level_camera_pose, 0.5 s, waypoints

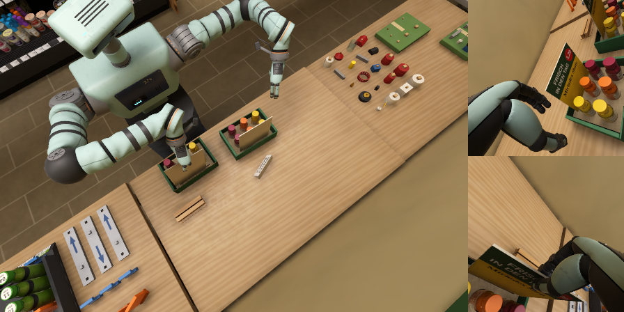R -226 738 227, -23 97 1, 32 9 -94, 0, tips 11 27 105, 18 38 104, 3 43 104. L 110 714 519, 0 100 0, 1 0 100, 45, tips 12 -10 104, 17 -68 106, 4 -68 105. Base. Camera 956, -6 95 32, 100 6 0
R444684307477597501532509406000t500500500i500500500m500500500 L528678380500600500501500600045t500500500i500500500m500500500 B500500500

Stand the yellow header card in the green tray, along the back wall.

R445685308478597502532510406000t501505499m500498500
